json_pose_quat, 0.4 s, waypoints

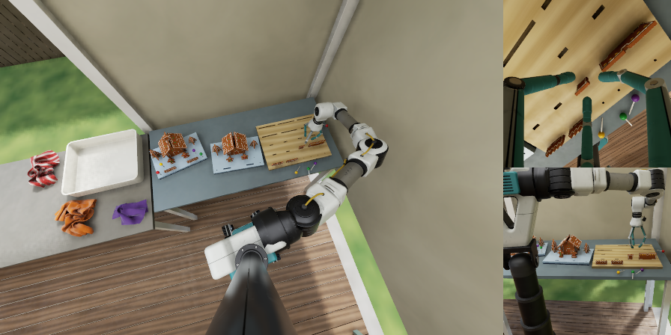R 448 -626 96, 0 0 -100, -100 -9 0, 40, tips 0 -27 199, 23 13 199, -23 13 199. Base. Camera 26 -36 1186, 33 -14 -93, -40 -92 -1
{"arm": {"position": [0.448, -0.626, 0.096], "rotation": [0.001, 0.737, -0.676, -0.003], "gripper": 0.040, "thumb": [0.000, -0.027, 0.199], "index": [0.023, 0.013, 0.199], "middle": [-0.023, 0.013, 0.199]}, "base": [0.000, 0.000, 0.000]}

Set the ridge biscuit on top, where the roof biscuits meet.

{"arm": {"position": [0.420, -0.690, 0.072], "rotation": [0.005, 0.650, -0.760, 0.000], "middle": [-0.023, 0.014, 0.199]}}
